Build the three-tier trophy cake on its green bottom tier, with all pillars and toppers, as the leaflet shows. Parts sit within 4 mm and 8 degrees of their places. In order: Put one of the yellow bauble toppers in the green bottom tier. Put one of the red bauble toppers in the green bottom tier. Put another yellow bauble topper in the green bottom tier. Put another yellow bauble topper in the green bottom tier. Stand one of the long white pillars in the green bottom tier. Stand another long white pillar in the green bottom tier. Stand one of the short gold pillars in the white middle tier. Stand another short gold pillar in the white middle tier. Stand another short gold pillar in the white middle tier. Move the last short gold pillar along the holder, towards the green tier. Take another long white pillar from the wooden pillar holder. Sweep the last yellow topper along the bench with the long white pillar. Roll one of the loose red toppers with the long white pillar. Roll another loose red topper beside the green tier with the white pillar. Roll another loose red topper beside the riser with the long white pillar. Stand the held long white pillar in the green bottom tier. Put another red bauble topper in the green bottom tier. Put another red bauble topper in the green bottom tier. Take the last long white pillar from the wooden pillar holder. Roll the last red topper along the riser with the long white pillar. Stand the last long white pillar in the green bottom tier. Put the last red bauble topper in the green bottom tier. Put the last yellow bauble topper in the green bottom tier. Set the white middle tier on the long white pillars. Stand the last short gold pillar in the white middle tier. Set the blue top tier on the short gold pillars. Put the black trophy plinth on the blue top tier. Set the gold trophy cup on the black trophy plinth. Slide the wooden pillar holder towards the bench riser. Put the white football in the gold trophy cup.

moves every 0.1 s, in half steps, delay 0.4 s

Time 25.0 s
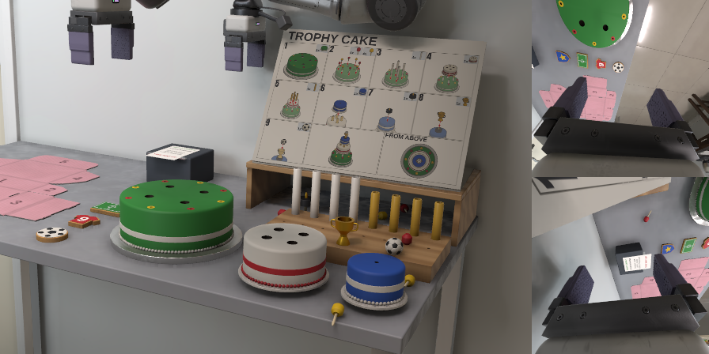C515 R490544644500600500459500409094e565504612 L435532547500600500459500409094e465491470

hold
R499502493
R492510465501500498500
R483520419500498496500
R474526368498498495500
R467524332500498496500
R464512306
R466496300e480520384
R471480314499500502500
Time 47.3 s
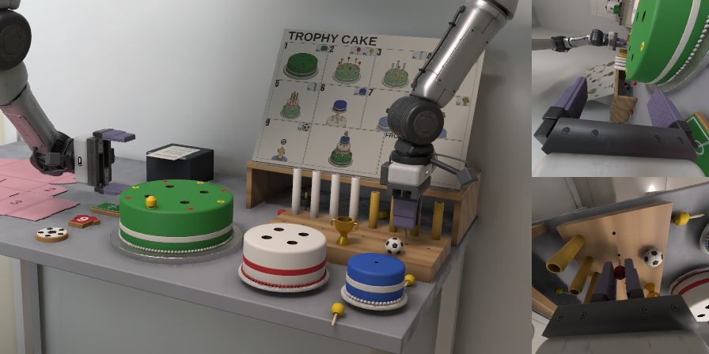C515 R564596544500600500457500410017e600479559 L438586586592500461500600500094e387523552

R371474510
R368490508
R370500509
R368500508
R368500508
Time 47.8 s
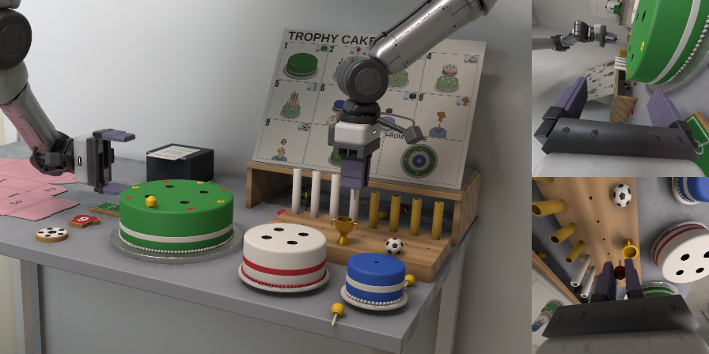C515 R538580545500600500457500409017e599479558 L438586586592500461500600500094e387523552

R370500509e403568472
R370500509e398564478
R370500509e392556480
R368500508e386550484
R370500509
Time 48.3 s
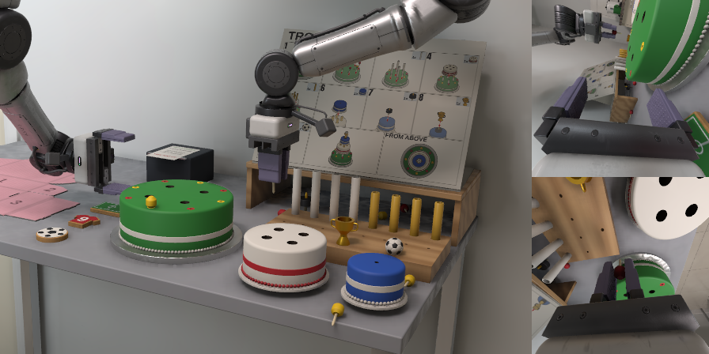C515 R503580547500600500457500410017e579496547 L438586586592500461500600500094e387523552

R370500509
R372500508
R386500508
R409502506
R443512504
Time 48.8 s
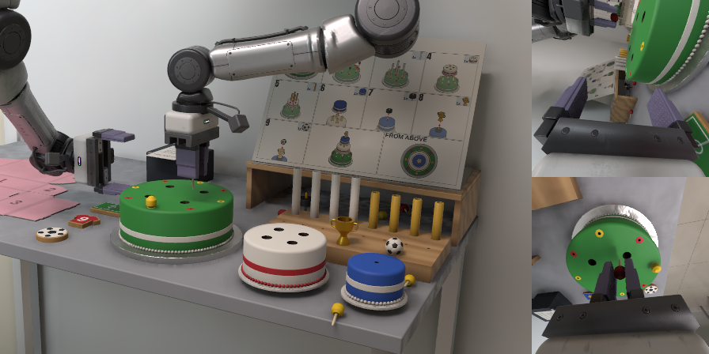C515 R468580549500600500458500409017e550511542 L438586586592500461500600500094e387523552

R471522502
R491518500
hold
hold
hold
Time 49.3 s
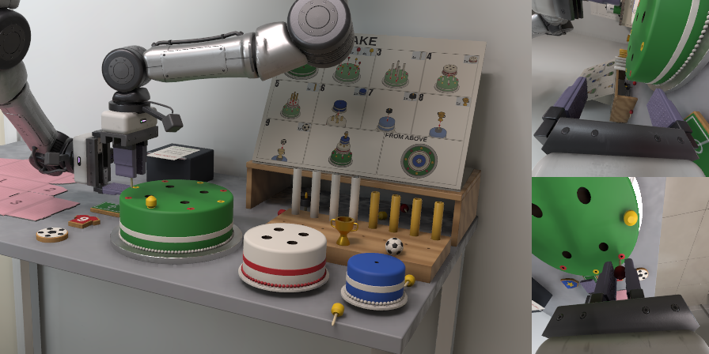C515 R444582551500600500457500409017e524516542 L438586586592500461500600500094e387523552

hold
R499508502501500503500
R497516501502500505500
R499518502502500505500
R499514502
R500508500
hold
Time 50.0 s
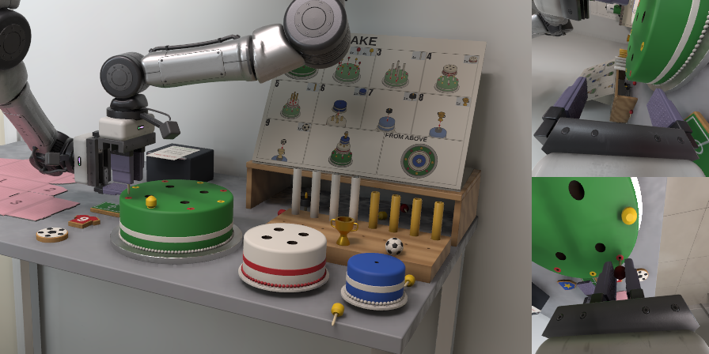C515 R443585551499600500457500409017e522516543 L438586586592500461500600500094e387523552

R500500500
hold
R500502500
R500516500
R500528500500500500508
R500522500
R500508500
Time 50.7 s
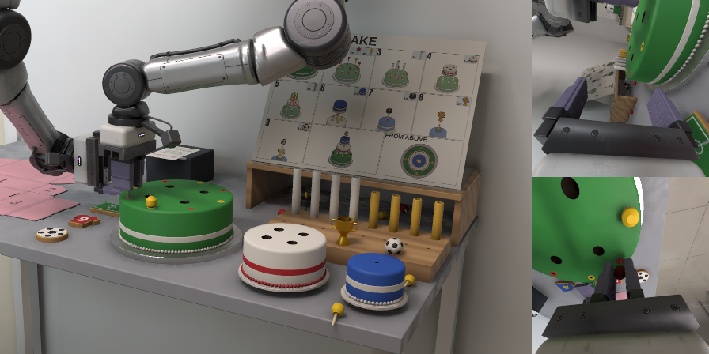C515 R443587551497600501457499409017e522516544 L438586586592500461500600500094e387523552

hold
hold
hold
R504478497500502500500
R510458494501506498500
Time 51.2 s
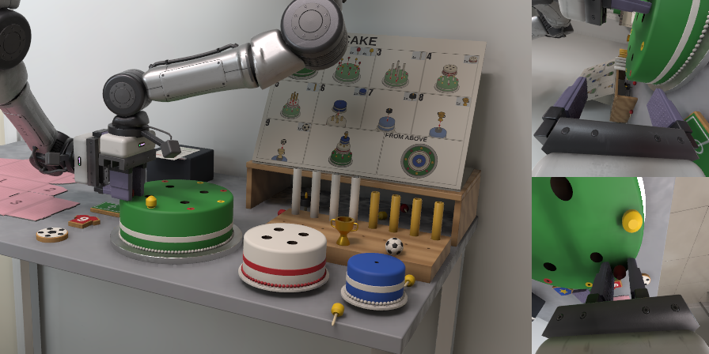C515 R443591551497600501457499409025e521517545 L438586586592500461500600500094e387523552

R528456478501514498500
R548466463500524496500e546476460
R573472444501532494500e562466449
R587476433501534494500
R598484425502530496500
R599494425502524496500
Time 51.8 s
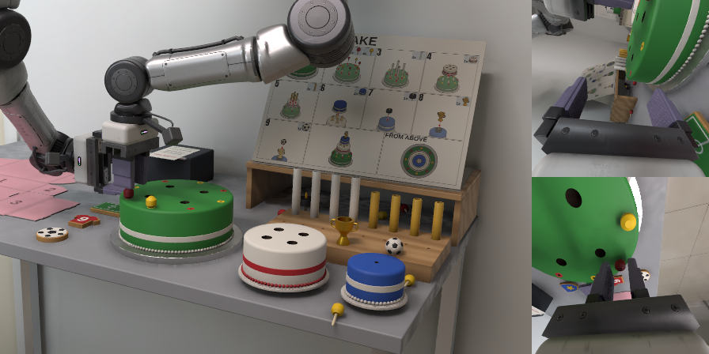C515 R446585549498600501453500412025e525515541 L438586586592500461500600500094e387523552

R599500425502520496500
R598500425502518496500
R599500423502518496500e568450482
R600500424502518496500
R599502425502518496500
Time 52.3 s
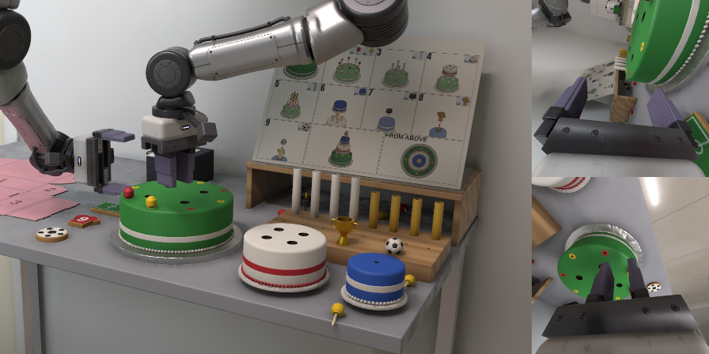C515 R469579532502600502431503428025e544503528 L438586586592500461500600500094e387523552

R598504425501518498500e557468505
R597514426501520498500e548484516
R595530430502522496500e532500522
R584552434502526496500e507510514
R575574445504528495500e483518503
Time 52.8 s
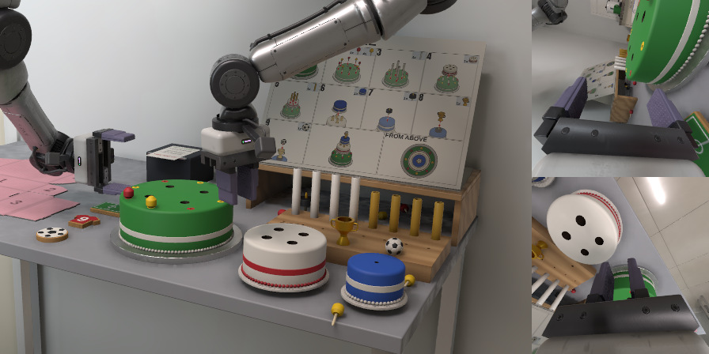C515 R496579512506600503420506441025e561490522 L438586586592500461500600500094e387523552

R562584454503528495500e461526497
R547582462502524496500
R532562475501518498500
R519542487501512498500
R510520494
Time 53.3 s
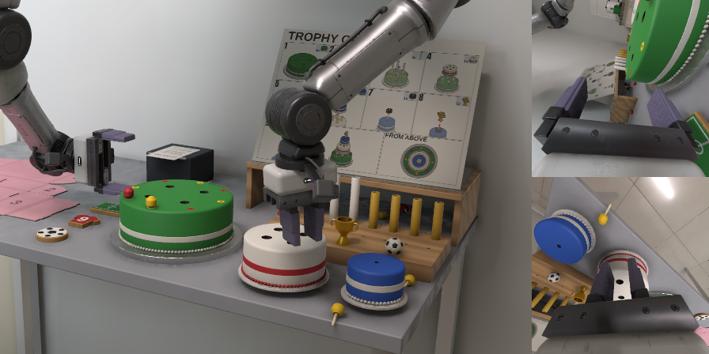C515 R520590494509600504409510459025e566490525 L438586586592500461500600500094e387523552

hold
hold
hold
hold
R493500481497478496500
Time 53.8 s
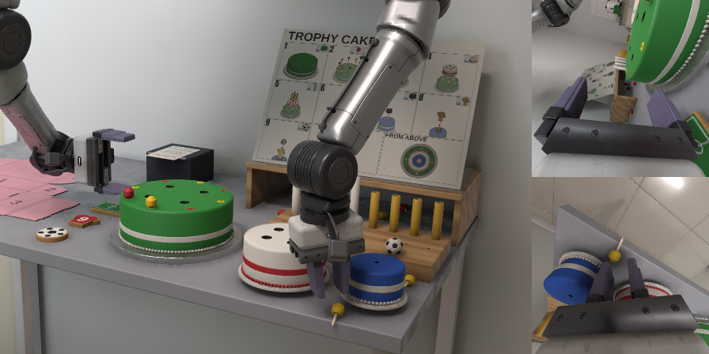C515 R528605488512599504405512473025e557496525 L438586586592500461500600500094e387523552

R487500463497454492500
R478498448495430487500
R480498444493414481500
R485498453490404480500
R489496466486402478500
R499496484485402475500
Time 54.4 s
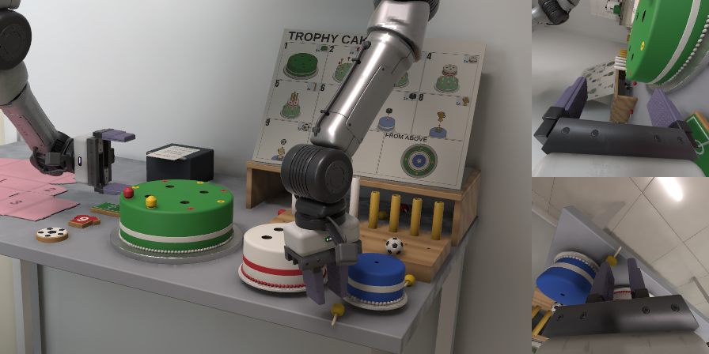C515 R526605483515599505414515452025e553497524 L438586586592500461500600500094e387523552

R504498500483404474500
R512498517482404474500
R519498531481404471500
R526498543481410471500
R526498552480420473500
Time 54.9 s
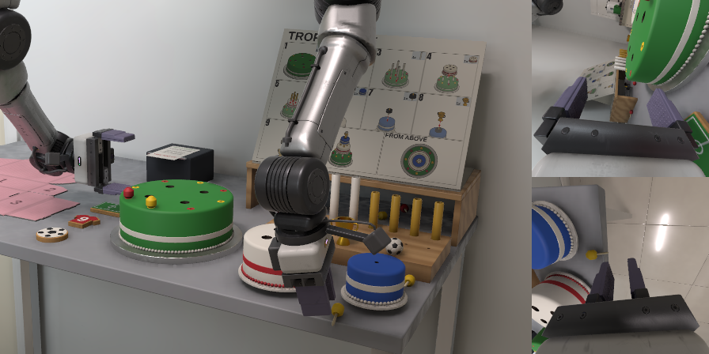C515 R523604474526596513486517403025e531500521 L438586586592500461500600500094e387523552

R523498544485440480500
R517498530491460487500
R507498514494480493500
hold
hold
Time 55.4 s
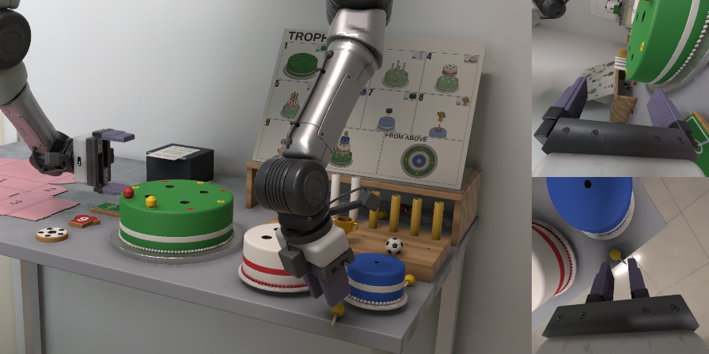C515 R529603484536591522562494422025e536501523 L438586586592500461500600500094e387523552

hold
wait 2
R490502484506520507500
R481502465512544517500
R472502451518566524500
R473502450520582527500
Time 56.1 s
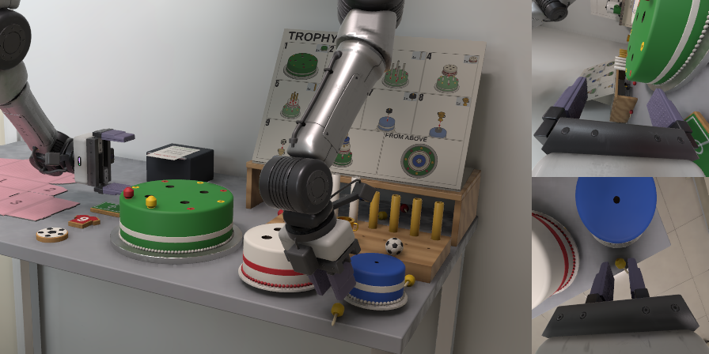C515 R530603486537590523571489431025e540501524 L438586586592500461500600500094e387523552

R478502458520592527500
R482502472518596526500
R490502489517596526500
R496504503515598525500
R506504520513598524500
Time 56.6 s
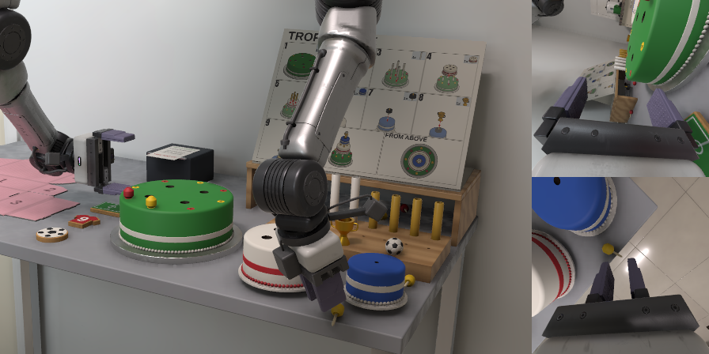C515 R526604478532593519535507407025e530501521 L438586586592500461500600500094e387523552

R512502536514598522500e588492515
R516502550510594520500
R518502555508584517500
R517502548505562513500
R511500534503540508500
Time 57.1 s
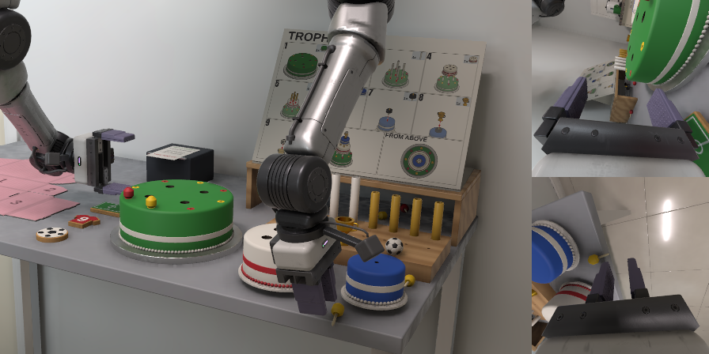C515 R523604476522597509447519417025e538499521 L438586586592500461500600500094e387523552

R506500516503520504500
hold
R500500500
hold
hold
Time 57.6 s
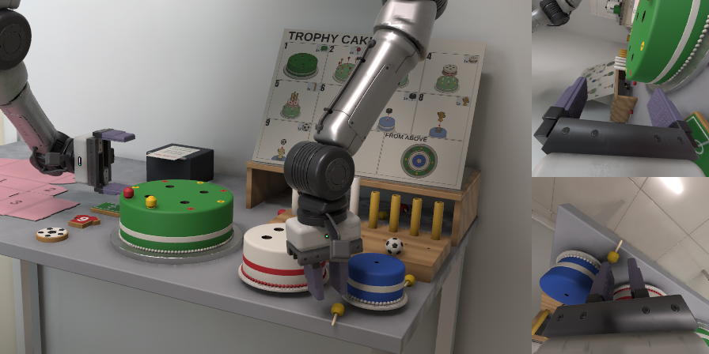C515 R527605488512599503406513470025e556496525 L438586586592500461500600500094e387523552

hold
hold
hold
R501500498500516504500
R504500495501536507500
R512500493502556510500
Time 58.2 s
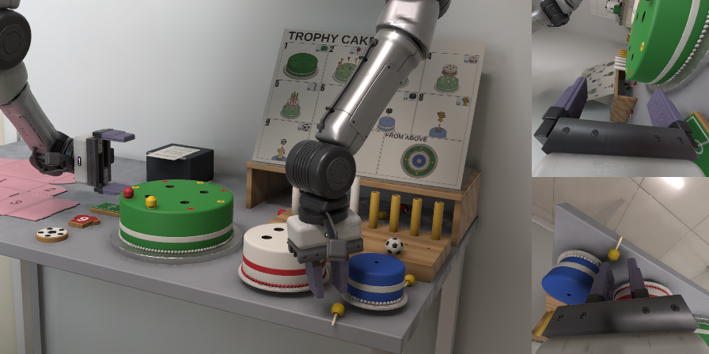C515 R527605488512599504405513472025e557496525 L438586586592500461500600500094e387523552

R513502491501568512503
R514506489501568512500
R511508492499562511500
R507510494498548508500
R505508498500530504500
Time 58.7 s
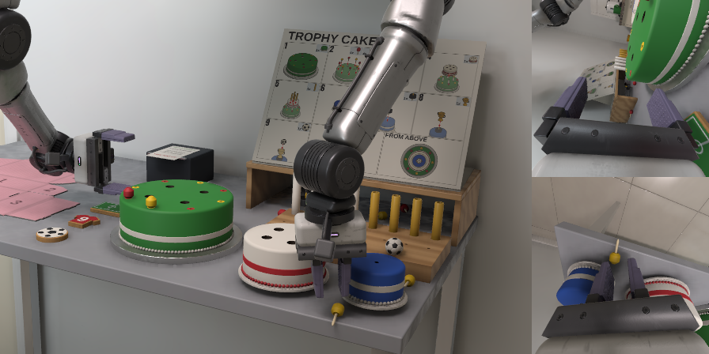C515 R529605487507600502400507503025e558494525 L438586586592500461500600500094e387523552

R500506500501514503500
hold
hold
hold
hold
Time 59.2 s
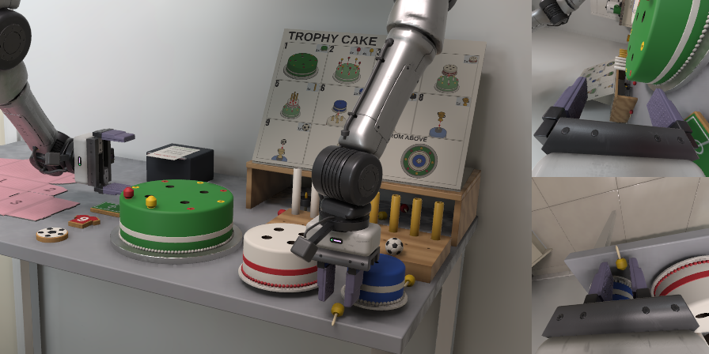C515 R531607486500600500410500544028e559494524 L438586586592500461500600500094e387523552

R500514500
R500528500
R497532501
R498526499
R500514500
hold
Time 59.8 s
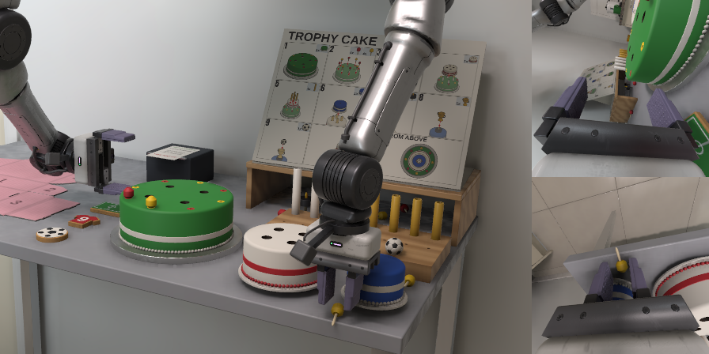C515 R531609486500600500411500545028e557495524 L438586586592500461500600500094e387523552

hold
R501500498500500500497
R500500500500500500496
hold
R500500500
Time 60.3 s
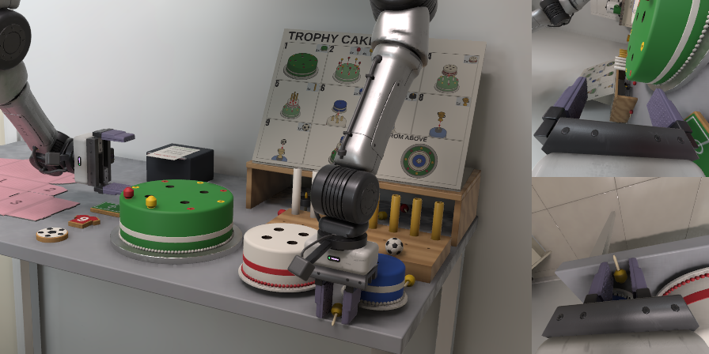C515 R531613486500600500411500545028e552499526 L438586586592500461500600500094e387523552

R501500498500500500497
hold
R500500500500500500497
hold
R500500500500500500497
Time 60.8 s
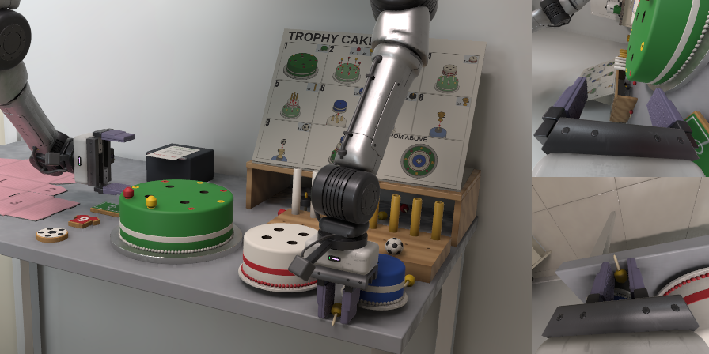C515 R531613486500600500411500545021e552499526 L438586586592500461500600500094e387523552

hold
hold
hold
R499474502
R496446500e557460487
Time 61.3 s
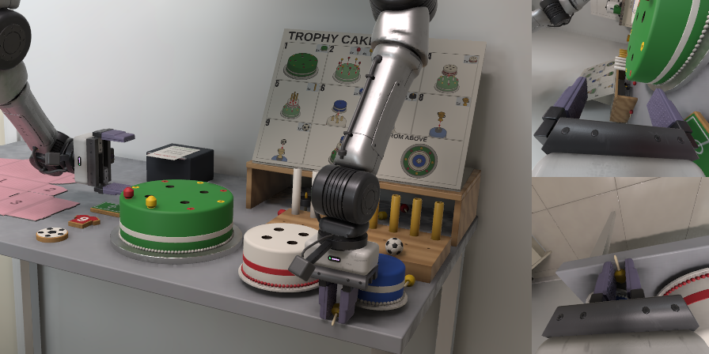C515 R531613486500600500411500545017e552499526 L438586586592500461500600500094e387523552

R487424498498500499500
R471414504497500501500
R456406513496500503500
R450408525e547452494
R449430556499500502500e545484521
R451456585498500504500e542518551
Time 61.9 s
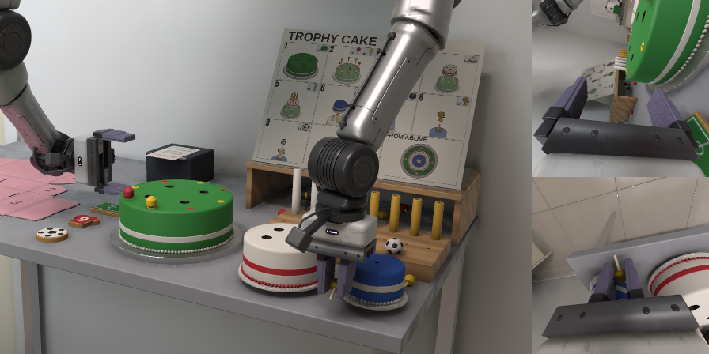C515 R529601486500600499411501545017e561492524 L438586586592500461500600500094e387523552

R458480608497500501500e535536565
R461494614497500501500e523538559
R461502619e513536553
R461504619499500502500e507536550
R463502620497500501500e503538550
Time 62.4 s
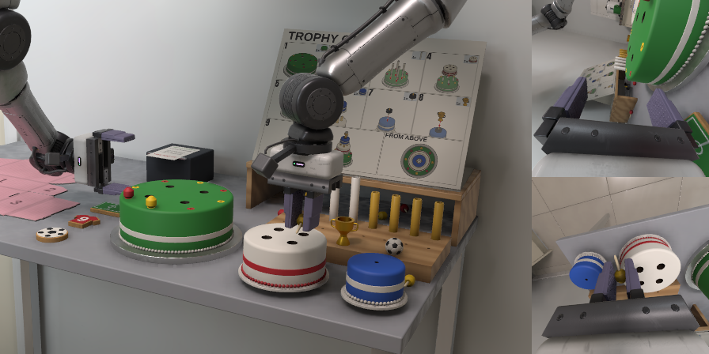C515 R516583499498600496411500545017e574484526 L438586586592500461500600500094e387523552

R464502618e498538552
R464506618499500502500e490536544
R469512618499500502500
R474526616497500501500
R481540615497500501500
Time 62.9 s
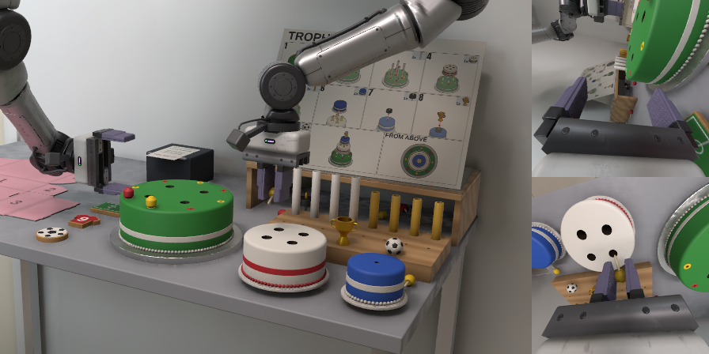C515 R506583531497600494411500545017e577494541 L438586586592500461500600500094e387523552

R489558608
R497568600499500502500e480538570
R503572592496500503500
R505570584
R503560559
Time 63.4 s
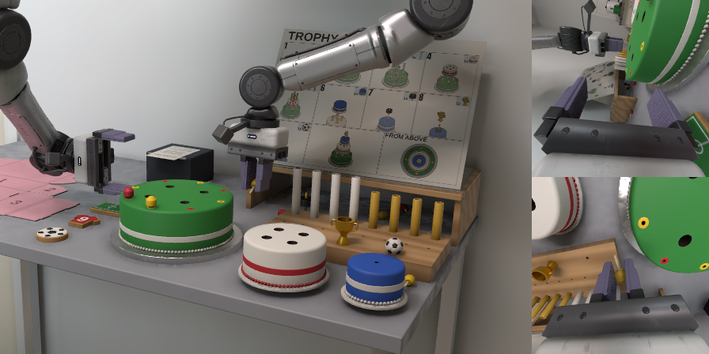C515 R499589561496600492411500545017e573505554 L438586586592500461500600500094e387523552

R502550534
R501542516
R500534504500502500509
R500518500
R501506498
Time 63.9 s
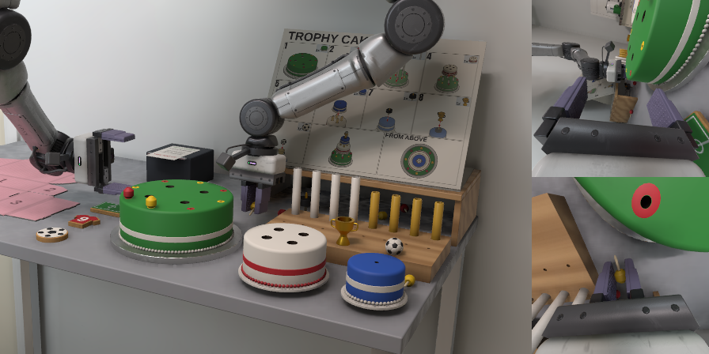C515 R499607582495599490410500545017e567513570 L438586586592500461500600500094e387523552

hold
hold
hold
hold
hold
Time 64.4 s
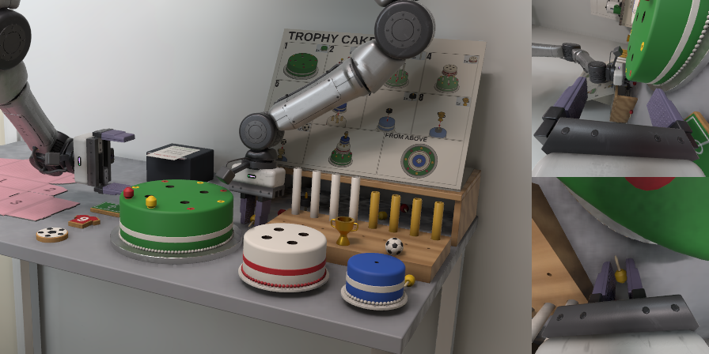C515 R499613584495599491411500545024e563516571 L438586586592500461500600500094e387523552

R505482498500498500500
R507464499502496501500e528486502
R509460509513490506500e536482504
R510468516520482509500
R509480513518482509500
R506488510513488506500
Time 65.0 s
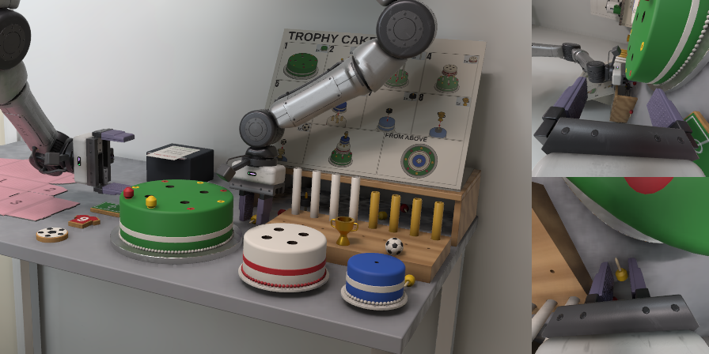C515 R499610583495599491410499544026e564515571 L438586586592500461500600500094e387523552

R502496505507494503500
hold
R500500500
hold
hold
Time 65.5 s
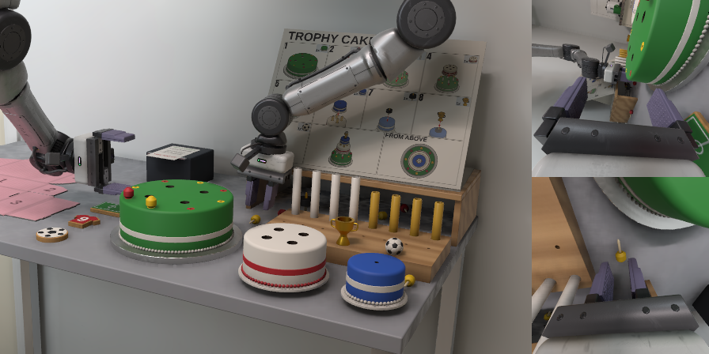C515 R501604586489599503406489532026e571511572 L438586586592500461500600500094e387523552

hold
R500520504500506500500
R498540510502510501500
R496542509502508501500
R496534505500504500500
R499520502
hold
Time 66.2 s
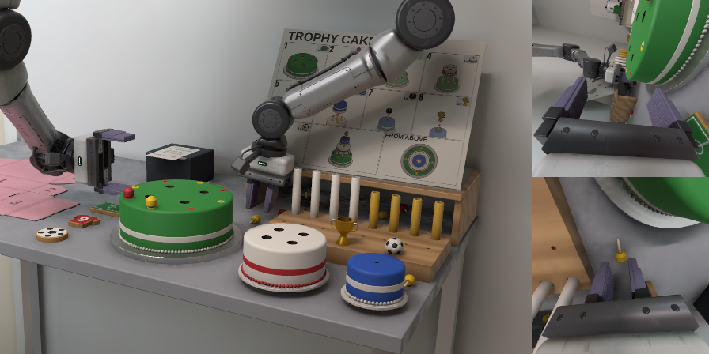C515 R501607587489599504407488535026e571511571 L438586586592500461500600500094e387523552

R500502500500500500497
R500500500500500500496
hold
R500500500500500500497
hold
R500500500500500500497
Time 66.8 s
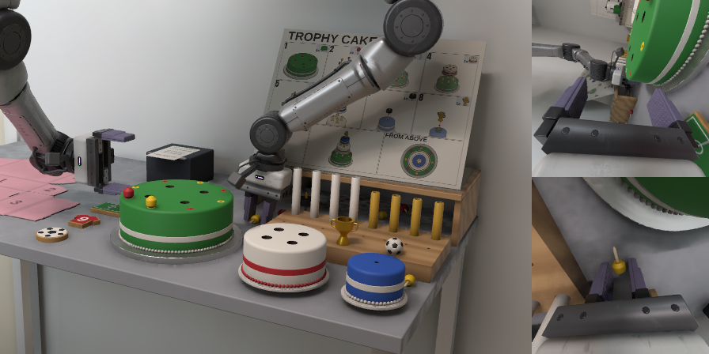C515 R501613588489599504408488537026e566514571 L438586586592500461500600500094e387523552

hold
hold
R500500500500500500497
hold
hold
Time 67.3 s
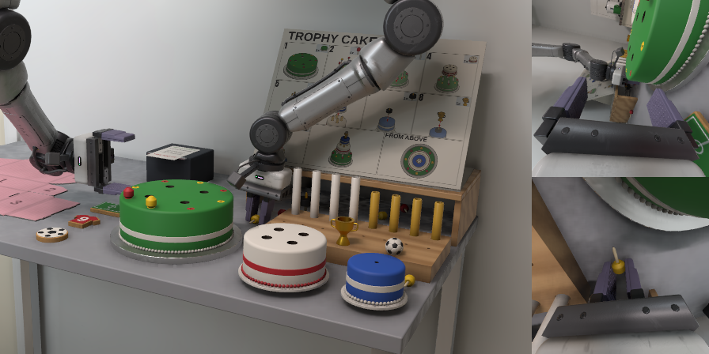C515 R501613588489599504408488537017e566514571 L438586586592500461500600500094e387523552

hold
R503474499
R504444497
R496416498e538476498
R481400502499500497500e532480502
R463390507497500496500e513490500
R447394510497500496500e490506498
R420418515498502495500e452530499
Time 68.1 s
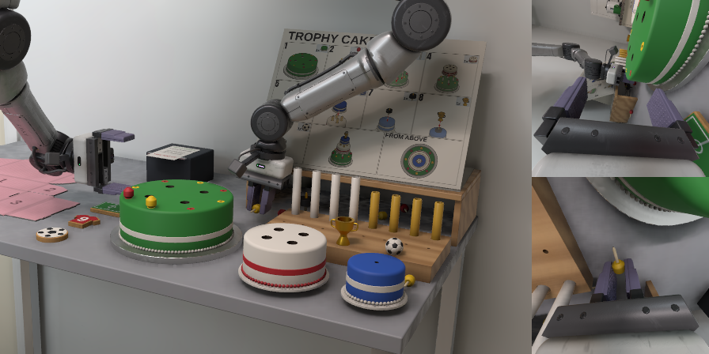C515 R501605588489599504408488537016e569512570 L438586586592500461500600500094e387523552

R396446519498502495500e412550503
R379474522498500495500e387556509
R376492523498500495500e376552514
R375500525498500495500e370542518
R378500524496500494500e371532521
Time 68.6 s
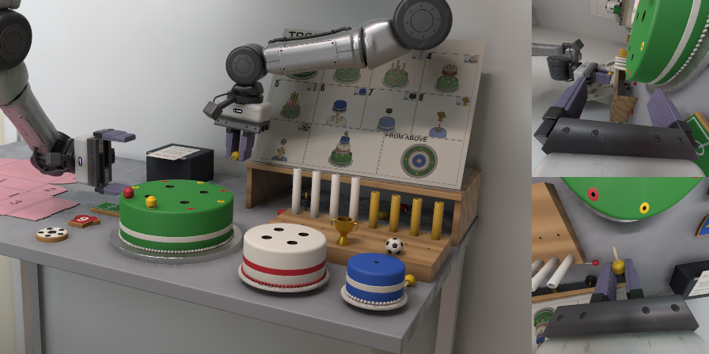C515 R487580590493600503408492538016e570512570 L438586586592500461500600500094e387523552

R393498520496502494500e384520520
R410496517498502495500e403512518
R428494517e423506517
R440492514e440502514
R463482509
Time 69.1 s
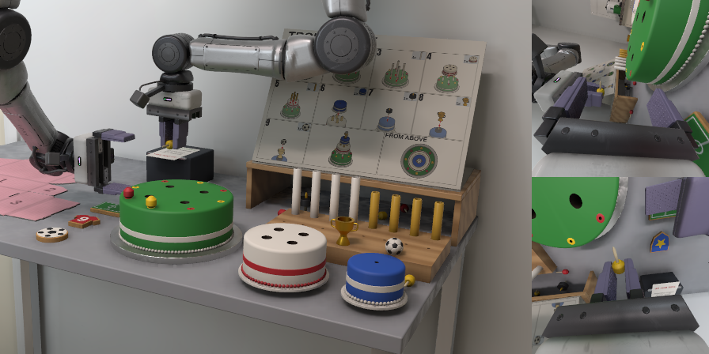C515 R455578596498600500408498538016e537524574 L438586586592500461500600500094e387523552

R481472502
R490468493
R491470482
R491480478
R499490479500500500496
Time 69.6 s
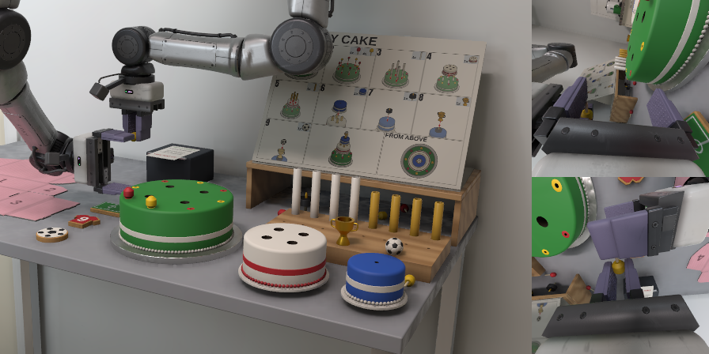C515 R439575599500600500408500539017e518526578 L438586586592500461500600500094e387523552

R518496484500500500508
R539496488
R548498483500504500500
R542498471500508500500e543496478
R523500451500514500500e526494464
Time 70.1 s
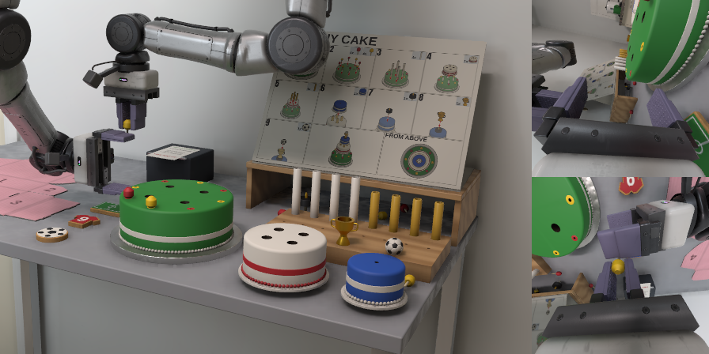C515 R437570595500600500408500539017e516525575 L438586586592500461500600500094e387523552

R507502433500520500500e510490447
R496508419498522499500e500486438
R496520420500522500500e499486442
R498546439500518500500e497488459
R498564462500514500500e495494478
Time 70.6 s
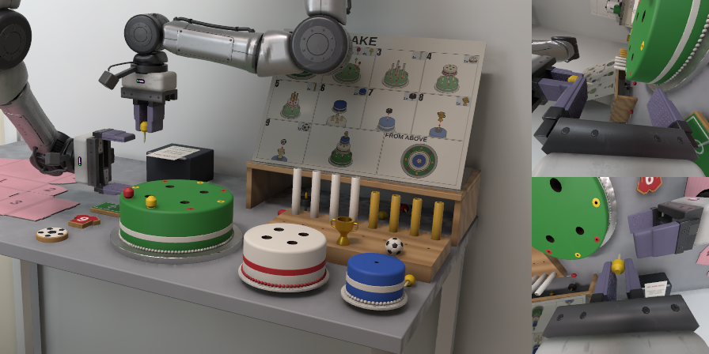C515 R447569587500600500411500546017e526524569 L438586586592500461500600500094e387523552

R498562481500510500500e493498492
R499544493e496500500
R501524498e498500504
hold
hold
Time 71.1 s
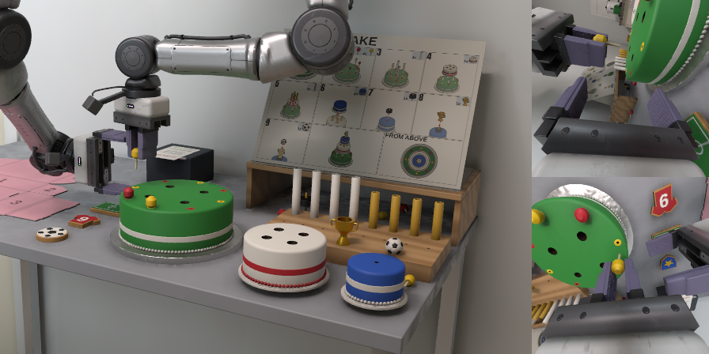C515 R446580571500600500420500560017e526521557 L438586586592500461500600500094e387523552

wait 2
R500502500496500498500
R500506500495500496500
R500510500496500494500
R500512500496500494500
R500512500
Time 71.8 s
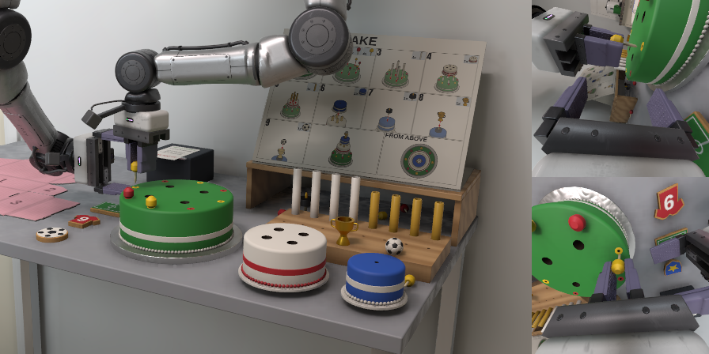C515 R446584571500600500421500561017e525522557 L438586586592500461500600500094e387523552

R500512500
hold
R500502500
hold
hold
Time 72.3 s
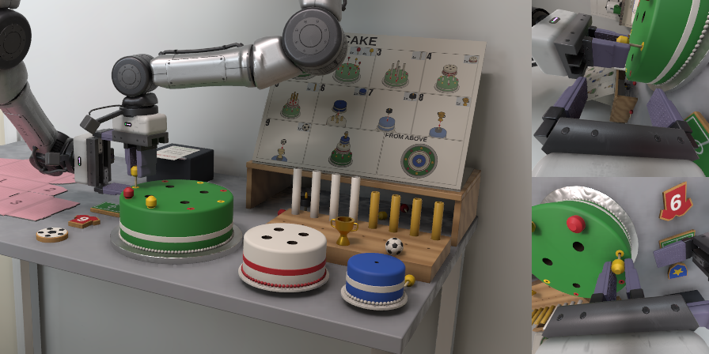C515 R446587570504600497421505561017e522522557 L438586586592500461500600500094e387523552

R500514500
R500526500500500500510
R500522500500500500508
hold
hold
hold
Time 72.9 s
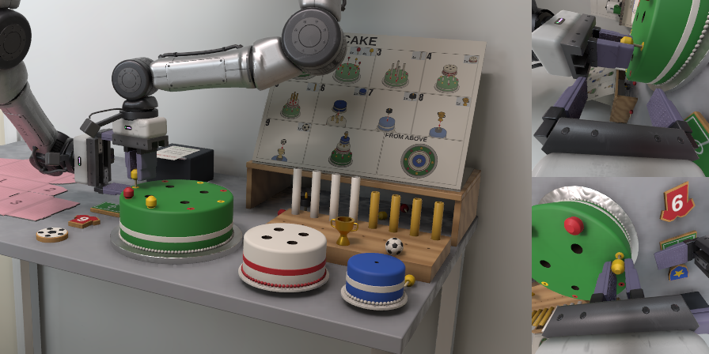C515 R446589570504600497421505561017e522522558 L438586586592500461500600500094e387523552

hold
hold
hold
R503480499
R511460496
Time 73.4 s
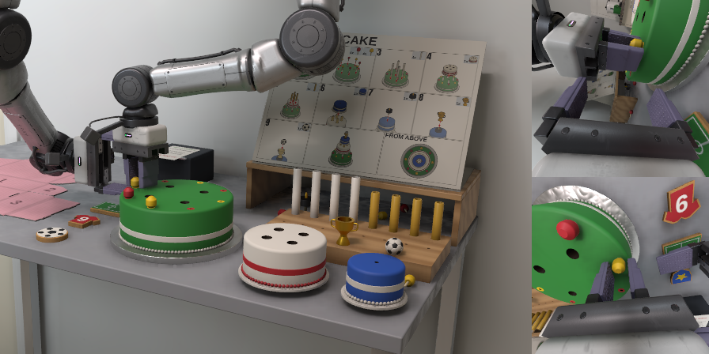C515 R446592570504600497421505561024e521522558 L438586586592500461500600500094e387523552

R532458484499496502500e541496488
R555470473499494502500e562492485
R581474461500492500500e585484480
R596476452502492501500e600476476
R604482448502492501500e608468478
R609492448500494500500e607462480
